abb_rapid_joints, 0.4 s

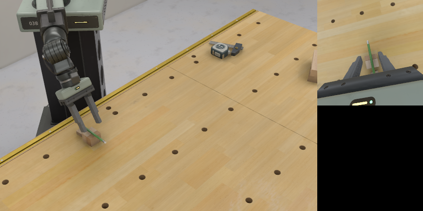R joints -13 69 17 -65 -36, 715 218 78, 35 35 -87, 70 -71 0, 50. Torso joints 680. Camera 1838 432 1058, -78 1 -63, 2 100 -1
MoveAbsJ [-12.6,69.0,16.9,-65.2,-35.6], vmax, fine, tool0;
g_MoveTo 50.0;
Set_torso [680.5];

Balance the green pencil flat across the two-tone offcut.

MoveAbsJ [-12.7,70.0,16.7,-65.4,-35.4], vmax, fine, tool0;
Set_torso [728.8];
